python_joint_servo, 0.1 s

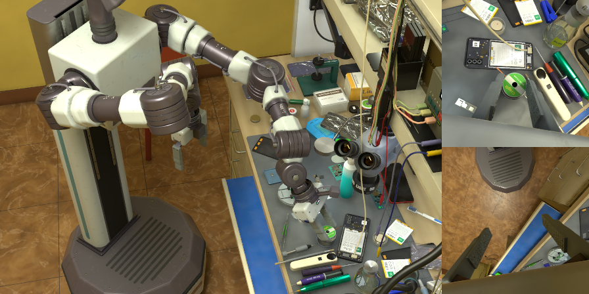R joints 113 0 -98 132 -69 12 -138, 309 17 149, 0 0 -100, 0 100 0, 104. L joints 81 7 -93 54 -57 -32 134, 742 66 39, 57 5 -82, 9 -100 0, 43. Torso joints 642. Camera 1129 -978 1499, -41 57 -72, 82 57 -2
right.servo_j([1.967, -0.003, -1.708, 2.298, -1.206, 0.204, -2.402])
right.gripper.move(0.104)
left.servo_j([1.411, 0.126, -1.616, 0.947, -0.997, -0.550, 2.335])
left.gripper.move(0.043)
torso.move(0.642)

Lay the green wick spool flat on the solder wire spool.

left.servo_j([1.401, 0.124, -1.619, 0.939, -0.982, -0.550, 2.326])
left.gripper.move(0.037)
